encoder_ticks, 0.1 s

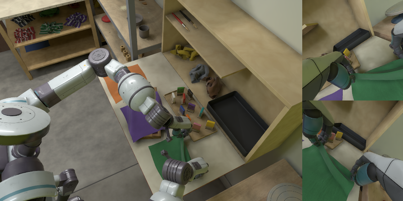R joints 108 66 -57 115 -117 81 -135, 747 -334 39, 0 0 -100, 100 0 0, 0, tips 24 66 150, 30 84 153, 6 72 153. L joints 135 16 -90 97 62 -86 82, 788 -140 49, 0 0 -100, -100 -1 0, 0, tips 24 -60 148, 30 -79 154, 6 -82 152. Torso joints 274. Base. Camera 418 -595 1088, 26 55 -80, 90 -43 0
3271,2803,1400,3359,720,2967,512,0,24,66,150,30,84,153,6,72,153,3587,2231,1025,3146,2752,1070,2981,0,24,-60,148,30,-79,154,6,-82,152,274,0,0,2048

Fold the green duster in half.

3273,2803,1401,3359,721,2969,511,0,24,77,144,29,73,151,7,65,151,3588,2230,1026,3144,2754,1069,2979,0,24,-69,144,30,-64,149,6,-82,152,274,0,0,2048
